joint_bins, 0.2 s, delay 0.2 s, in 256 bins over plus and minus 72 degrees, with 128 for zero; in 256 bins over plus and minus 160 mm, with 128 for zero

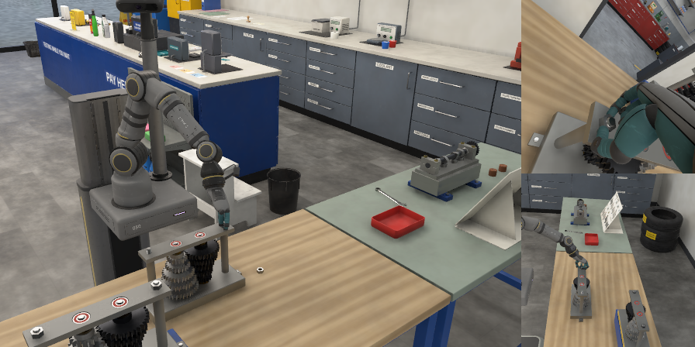R joints -44 12 -27 115 -35 30 67, 496 95 1001, -1 1 -100, 94 -35 -1, 8, tips 15 25 90, 15 54 91, 6 38 53. Torso joints 573. Base. Camera 1565 -546 1733, -74 53 -41, 59 81 0

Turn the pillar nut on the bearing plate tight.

130 144 127 107 143 156 150 0 127 129 129 128 128 128 128 128 128 128 128 128 128
